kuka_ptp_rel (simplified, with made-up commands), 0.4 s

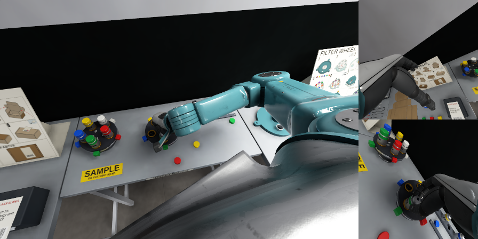R joints 58 44 -84 135 22 -89 83, 374 -129 118, 0 1 -100, 100 8 0, 24, tips 15 26 124, 24 65 125, 6 65 125. L joints 108 58 -49 97 80 -112 33, 446 351 528, 0 0 -100, -100 0 0, 96, tips 15 12 123, 21 -106 124, 4 -106 125. Torso joints 392. Base. Head -31 54. Camera 105 -38 589, 50 -31 -81, -52 -85 0

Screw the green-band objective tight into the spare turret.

R: PTP_REL {A1 1.13, A2 1.23, A3 -0.25, A4 0.68, A5 1.18, A6 2.20, A7 -2.33}
R: GRIP(29.1)
R: SET_thumb({thumb_x -3.1, thumb_y -14.1, thumb_z 2.4})
R: SET_index({index_x 1.3, index_y 10.4, index_z 2.4})
R: SET_middle({middle_x 0.2, middle_y 9.5, middle_z 2.5})
L: PTP_REL {A1 -0.09, A2 0.00, A3 -0.03, A4 0.06, A5 -0.02, A6 0.07, A7 0.04}
